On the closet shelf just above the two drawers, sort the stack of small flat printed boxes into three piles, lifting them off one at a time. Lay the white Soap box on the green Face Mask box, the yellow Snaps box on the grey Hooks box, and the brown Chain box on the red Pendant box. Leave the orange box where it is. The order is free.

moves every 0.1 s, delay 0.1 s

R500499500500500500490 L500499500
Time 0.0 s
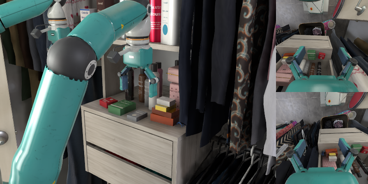C517 R499563449500600500423500563096e467526388 L429554508500600500423500564096e372527478

R503501507502500498500 L493499501
R507505518506500495500 L483499502
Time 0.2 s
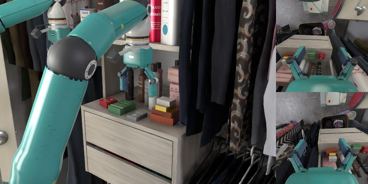C517 R499563449500600500423500563096e467526388 L429554508500600500423500564096e372527478

R510510529509500493500 L475498504
R514512537512500490500 L473498504
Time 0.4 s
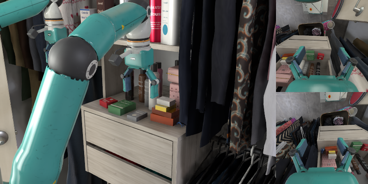C517 R501565454504600505423500563086e467527389 L425555509500600500423500564096e368526478

R517513542513500489500 L481499503
R518515544514500488500 L492499501
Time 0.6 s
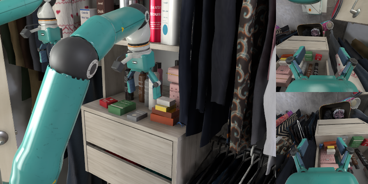C517 R504568463512598514423500564086e468527390 L419554510501600500423501564096e363526477

R519515546515500488500
R519515546515500488500
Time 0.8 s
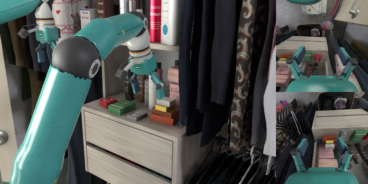C517 R508572473520595524423500564086e468527393 L418554510500600500423501564096e361526476

R518514545515500488500
R517513543514500488500
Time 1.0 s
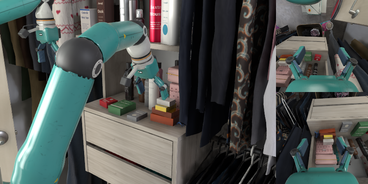C517 R512575483528590534423500564086e469528396 L418554510500600500423500564096e362526476

R515511539514500488500
R513509536513500489500
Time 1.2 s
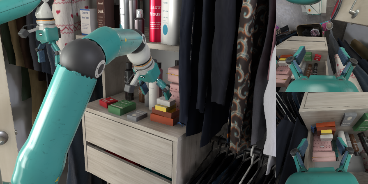C517 R516578492535584542423500564086e470529399 L418554510500600500423500564096e362526476

R512509530510500492500
R511510525508500494500
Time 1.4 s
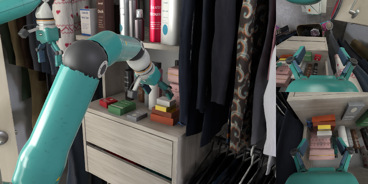C517 R519581499541577549423500564086e471530402 L418554510500600500423500564096e362526476

R508507517505499496500
R503502507
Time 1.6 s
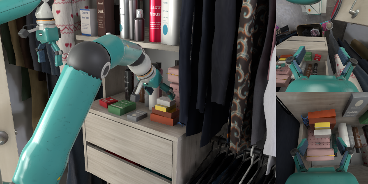C517 R521583504543573553423500564086e472531405 L418554510500600500423500564096e362526476

R501498501501500499500
hold
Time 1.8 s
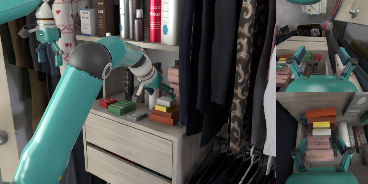C517 R521583505544572554423500563086e473532407 L418554510500600500423500564096e362526476

hold
hold
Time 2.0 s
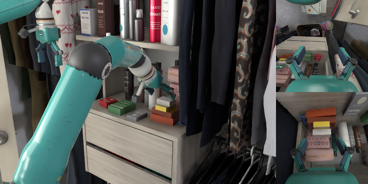C517 R521583505544572554423500563086e473532407 L418554510500600500423500564096e362526476

hold
R500498499 L499497499
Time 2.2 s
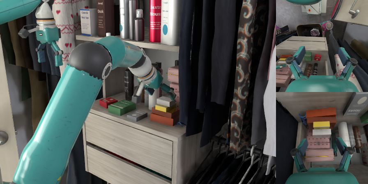C517 R521583505544572554423500563086e473532407 L418554510500600500423500564096e362526476

R500497499
R500498499
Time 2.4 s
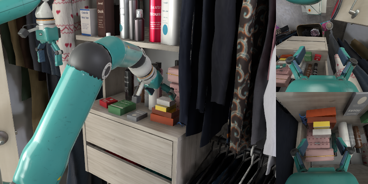C517 R521583505544572554423500563086e473532407 L418554510500600500423500564096e362526476

hold
hold
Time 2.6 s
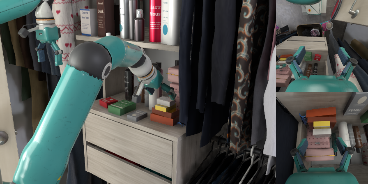C517 R522583505544572554423500563086e473531406 L418554510500600500423500564096e362526476

R504505505
R508511510500500500487
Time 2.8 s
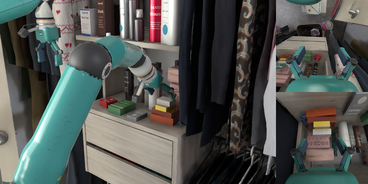C517 R522583505544572554423500563086e473531406 L418554510500600500423500564096e362526476

R509513511
R507509509
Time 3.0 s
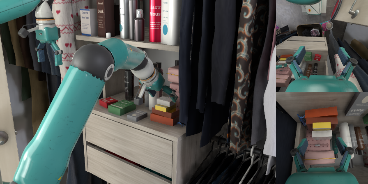C517 R524587508544572554423500563086e474533409 L418554510500600500423500564096e362526476

R503504504
R501500501
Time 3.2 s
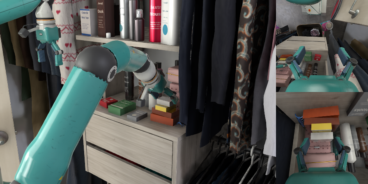C517 R525589510544572554423500563073e475534412 L418554510500600500423500564096e362526476

hold
R500499499500500500481
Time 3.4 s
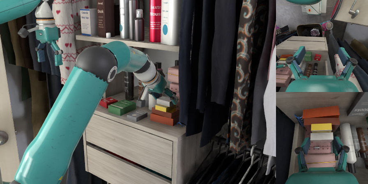C517 R525589510544572554423500563073e475535412 L418554510500600500423500564096e362526476

hold
hold
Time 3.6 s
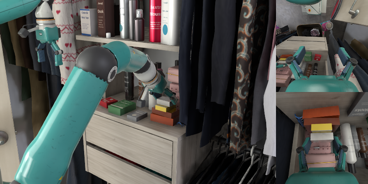C517 R525589510544572554423500563063e475535412 L418554510500600500423500564096e362526476

hold
hold
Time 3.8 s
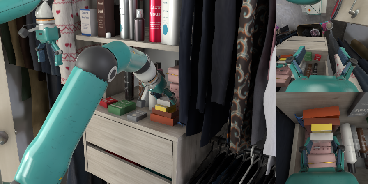C517 R525589510544572554423500563059e475535412 L418554510500600500423500564096e362526476

hold
R499492499
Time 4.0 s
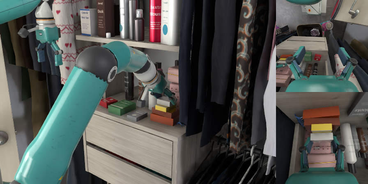C517 R525589510544572554423500563058e475535412 L418554510500600500423500564096e362526476

R496486500
R485487507
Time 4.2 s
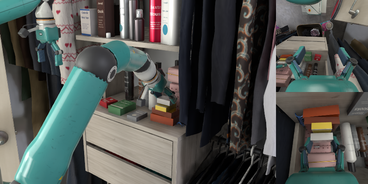C517 R525587510544572554423500563058e475534412 L418554510500600500423500564096e362526476

R473493516 L499499500
R464499523
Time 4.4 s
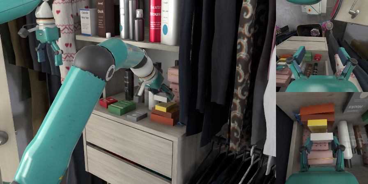C517 R521585512544572554423500563058e474534412 L418554510500600500423500564096e362526476

R460502527
R458507527
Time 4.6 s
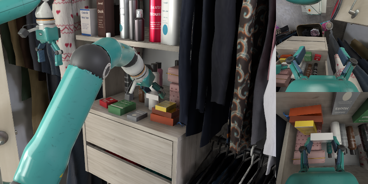C517 R513585517544572553423500563058e471534416 L418554510500600500423500564096e362526476

R458509526
R460510525
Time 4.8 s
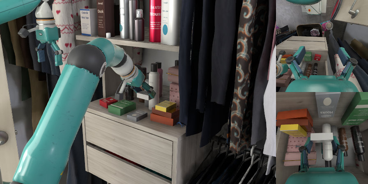C517 R504587523544572553423500564058e468535420 L418554510500600500423500564096e362526476

R462510524501499500500
R466508522
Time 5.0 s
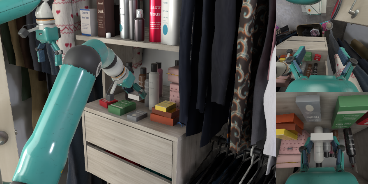C517 R495590529544572553423500563058e465536425 L418554510500600500423500564096e362526476

R469506520
R475506516
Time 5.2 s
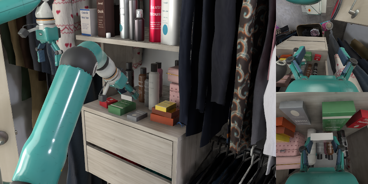C517 R488592533544572554422500563058e461537430 L418554510500600500423500564096e362526476

R481507511
R490504506
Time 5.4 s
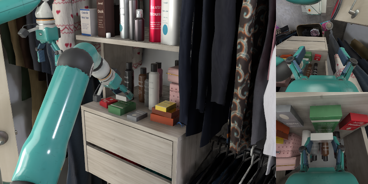C517 R483593537544572554422500563058e459539434 L418554510500600500423500564096e362526476

hold
hold
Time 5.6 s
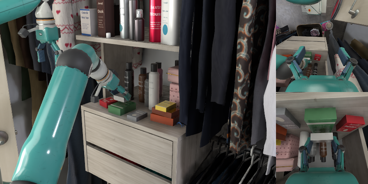C517 R481594538544572554422500563058e457540435 L418554510500600500423500564096e362526476

R500499499
R500500499
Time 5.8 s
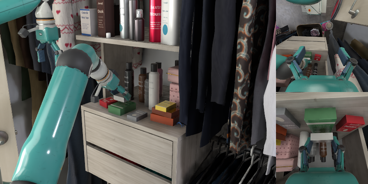C517 R481594538544572554422500563058e457540435 L418554510500600500423500564096e362526476

R500505499
R499510499500499500500
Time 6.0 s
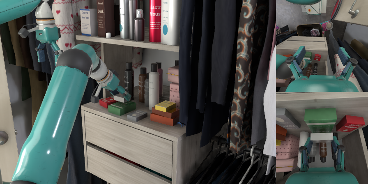C517 R481595538544572554422500563058e457540435 L418554510500600500423500564096e362526476

R499510499
R499507500500500500517
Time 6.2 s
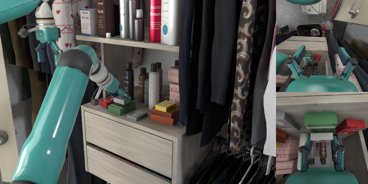C517 R481598537543572555422500562058e458540435 L418554510500600500423500564096e362526476

R500503500
R500500499
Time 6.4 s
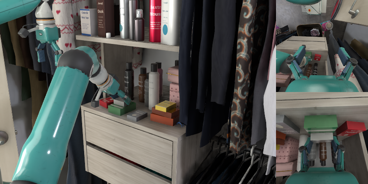C517 R481599538543572555422500562059e458540436 L418554510500600500423500564096e362526476

hold
hold
